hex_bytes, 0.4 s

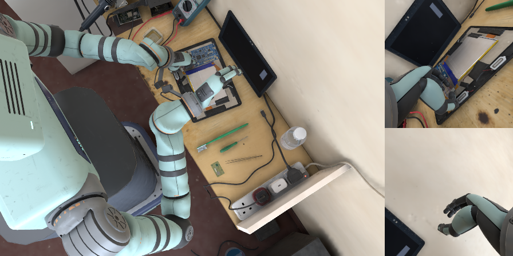R 101 980 328, 72 53 45, 45 -85 28, 25, tips 12 21 104, 20 58 106, 5 58 105. L -33 1232 435, -5 100 -1, -93 -5 -36, 7, tips 14 -25 90, 15 -54 91, 5 -36 62. Base. Camera 1242, 0 98 19, 100 0 0

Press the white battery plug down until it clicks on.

800800800800800800B0F8008008008008008008008008007FF7FA859800800800E92800800800800800800800800800800800800
